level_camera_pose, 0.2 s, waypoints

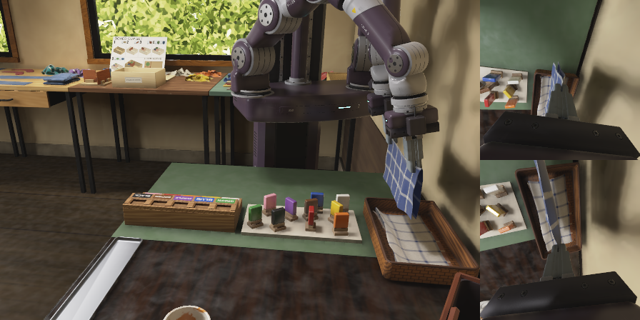R 375 317 791, 19 98 -9, 97 -20 -10, 2. L 395 318 985, 20 98 -3, 97 -20 -12, 2. Base. Camera 525, 0 36 93, 100 0 0
R594579448519598491597480490002 L599579496520598497597480488002 B500500500

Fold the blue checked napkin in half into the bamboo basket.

R594580447519598491597480490001 L599580496519598498597481488003 B501500500
